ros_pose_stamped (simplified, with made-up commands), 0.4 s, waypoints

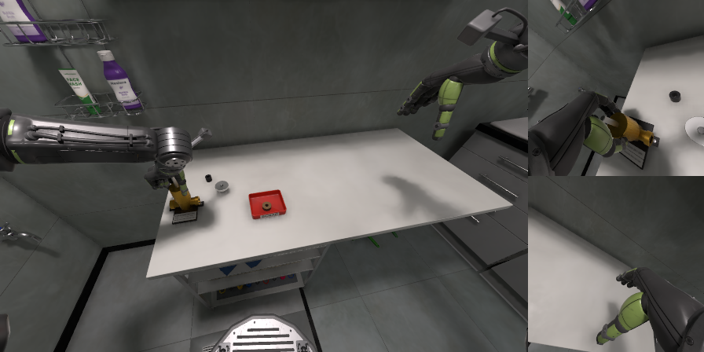R 474 -364 307, 0 0 -100, 100 0 0, 96, tips 15 -12 123, 21 106 124, 4 106 125, -13 107 122, -28 104 102. L 474 256 96, 0 1 -100, -52 -85 -1, 40, tips 15 -18 124, 24 -74 125, 6 -73 125, -10 -40 60, -21 -40 54. Camera 104 -2 494, 72 -1 -69, -2 -100 0
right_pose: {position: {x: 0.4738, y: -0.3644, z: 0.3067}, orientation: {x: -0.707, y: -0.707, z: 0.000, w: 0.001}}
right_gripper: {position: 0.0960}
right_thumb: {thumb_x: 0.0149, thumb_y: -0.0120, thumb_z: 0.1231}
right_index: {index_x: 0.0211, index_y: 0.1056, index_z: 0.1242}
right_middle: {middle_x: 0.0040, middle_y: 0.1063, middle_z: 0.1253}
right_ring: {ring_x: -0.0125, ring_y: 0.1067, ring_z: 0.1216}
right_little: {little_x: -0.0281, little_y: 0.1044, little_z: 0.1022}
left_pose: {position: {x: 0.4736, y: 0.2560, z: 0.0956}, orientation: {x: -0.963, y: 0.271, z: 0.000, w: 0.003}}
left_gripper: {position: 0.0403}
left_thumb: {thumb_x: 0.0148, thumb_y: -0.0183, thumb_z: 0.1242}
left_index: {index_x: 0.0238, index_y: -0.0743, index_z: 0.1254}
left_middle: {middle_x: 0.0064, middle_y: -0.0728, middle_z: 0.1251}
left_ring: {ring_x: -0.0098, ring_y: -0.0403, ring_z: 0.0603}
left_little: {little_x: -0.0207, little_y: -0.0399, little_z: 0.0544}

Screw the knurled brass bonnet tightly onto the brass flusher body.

right_pose: {position: {x: 0.4743, y: -0.3643, z: 0.3065}, orientation: {x: -0.707, y: -0.707, z: 0.001, w: 0.001}}
left_pose: {position: {x: 0.4742, y: 0.2554, z: 0.0960}, orientation: {x: -0.760, y: 0.650, z: 0.002, w: 0.001}}
left_gripper: {position: 0.0256}
left_thumb: {thumb_x: 0.0171, thumb_y: -0.0380, thumb_z: 0.1203}
left_index: {index_x: 0.0226, index_y: -0.0625, index_z: 0.1230}
left_middle: {middle_x: 0.0063, middle_y: -0.0618, middle_z: 0.1219}
left_ring: {ring_x: -0.0098, ring_y: -0.0408, ring_z: 0.0576}
left_little: {little_x: -0.0208, little_y: -0.0398, little_z: 0.0522}
